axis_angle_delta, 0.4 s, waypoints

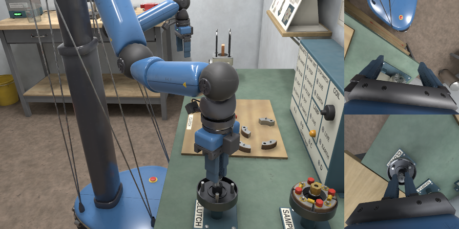R 434 -569 140, 0 0 -100, 60 80 0, 20. L 259 284 154, 0 0 -100, -44 90 0, 94. Base. Camera 438 -1113 593, -16 86 -48, 99 15 -5

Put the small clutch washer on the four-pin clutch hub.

right position: 0.0 0.0 -1.4; rotation: 0.15 0.16 -0.98 0.7; gripper: 1.1
left position: 0.0 0.0 0.0
base: 0.0 0.0 0.0
